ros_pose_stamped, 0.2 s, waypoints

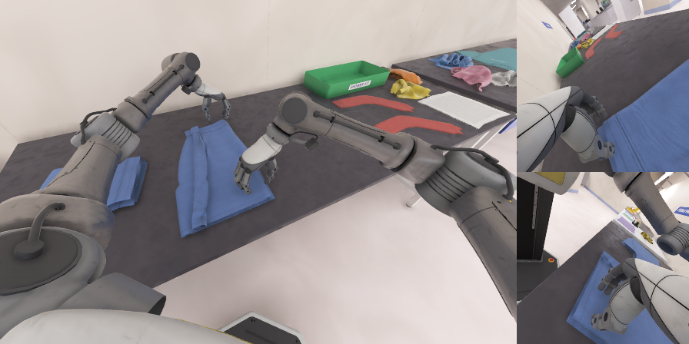R 475 156 53, 0 0 -100, -71 71 0, 45, tips 14 20 134, 25 82 135, 6 82 135, -11 82 132. L 767 444 53, 0 0 -100, -72 70 0, 46, tips 14 -20 134, 25 -82 136, 6 -81 136, -11 -82 131. Base. Head 20 46. Camera 132 30 485, 65 24 -72, 34 -94 0
right_pose: {position: {x: 0.4749, y: 0.1563, z: 0.0530}, orientation: {x: 0.384, y: -0.924, z: 0.000, w: 0.001}}
right_gripper: {position: 0.0453}
right_thumb: {thumb_x: 0.0136, thumb_y: 0.0202, thumb_z: 0.1338}
right_index: {index_x: 0.0248, index_y: 0.0815, index_z: 0.1353}
right_middle: {middle_x: 0.0064, middle_y: 0.0819, middle_z: 0.1353}
right_ring: {ring_x: -0.0110, ring_y: 0.0819, ring_z: 0.1316}
left_pose: {position: {x: 0.7669, y: 0.4439, z: 0.0534}, orientation: {x: 0.388, y: -0.922, z: 0.001, w: 0.003}}
left_gripper: {position: 0.0459}
left_thumb: {thumb_x: 0.0135, thumb_y: -0.0196, thumb_z: 0.1339}
left_index: {index_x: 0.0249, index_y: -0.0819, index_z: 0.1356}
left_middle: {middle_x: 0.0063, middle_y: -0.0814, middle_z: 0.1355}
left_ring: {ring_x: -0.0113, ring_y: -0.0824, ring_z: 0.1311}
base: {forward: 0.0000, left: 0.0000, turn_left: 0.000}
head: {pan: 0.350, tilt: 0.800}

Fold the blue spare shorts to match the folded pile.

right_pose: {position: {x: 0.4738, y: 0.1558, z: 0.0360}, orientation: {x: 0.384, y: -0.924, z: 0.001, w: 0.001}}
right_gripper: {position: 0.0451}
right_thumb: {thumb_x: 0.0132, thumb_y: 0.0199, thumb_z: 0.1341}
right_index: {index_x: 0.0247, index_y: 0.0816, index_z: 0.1352}
right_middle: {middle_x: 0.0064, middle_y: 0.0820, middle_z: 0.1350}
right_ring: {ring_x: -0.0110, ring_y: 0.0815, ring_z: 0.1312}
left_pose: {position: {x: 0.7687, y: 0.4451, z: 0.0364}, orientation: {x: 0.388, y: -0.922, z: 0.001, w: 0.002}}
left_gripper: {position: 0.0458}
left_thumb: {thumb_x: 0.0134, thumb_y: -0.0201, thumb_z: 0.1341}
left_index: {index_x: 0.0251, index_y: -0.0813, index_z: 0.1358}
left_middle: {middle_x: 0.0063, middle_y: -0.0814, middle_z: 0.1357}
left_ring: {ring_x: -0.0113, ring_y: -0.0825, ring_z: 0.1311}
base: {forward: 0.0000, left: -0.0001, turn_left: 0.000}
